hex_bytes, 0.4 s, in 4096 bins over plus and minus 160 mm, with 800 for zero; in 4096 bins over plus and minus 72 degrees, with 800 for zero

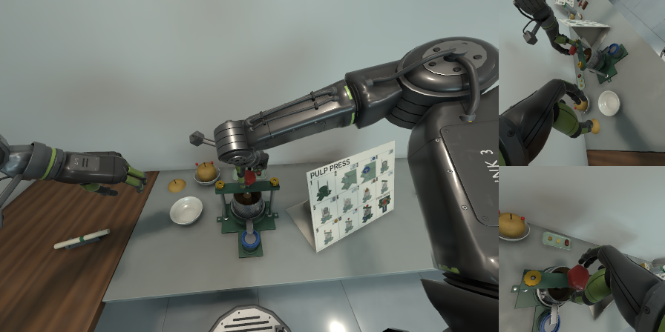R -4 375 357, 0 100 -1, 37 0 93, 61, tips 15 9 125, 24 85 125, 6 85 126, -10 40 66, -21 39 60. L -312 331 269, -12 94 32, -94 0 -33, 42, tips 16 -18 124, 24 -75 125, 7 -75 125, -10 -40 66, -22 -39 60. Base. Camera 623, 0 68 73, 100 0 0

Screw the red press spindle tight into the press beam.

8007F28048007FE30F5D38008008008008008008008008008008008008008008008007FF7FF8008008008F3800800800800800800800800800800800800800800800800800800
